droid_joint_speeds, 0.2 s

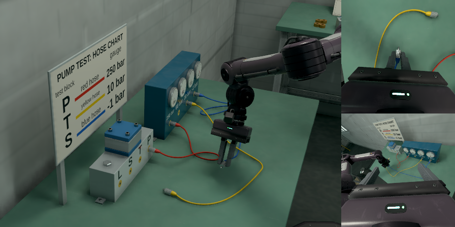R joints 84 62 -25 141 -73 19 -29, 361 -59 513, 44 75 -50, 66 -64 -38, 110. L joints 100 75 -127 111 -77 -25 39, 360 457 68, -1 38 -92, 100 3 0, 14. Torso joints 758. Base. Camera -76 1661 887, 41 -79 -46, -88 -48 4

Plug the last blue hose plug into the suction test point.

[0.00, -0.01, -0.01, -0.01, 0.00, -0.01, -0.01, 0.00, 0.10, 0.23, 0.09, -0.26, 0.44, -0.11, -1.74, 1.00, 0.000, 0.000, 0.000, 0.00]
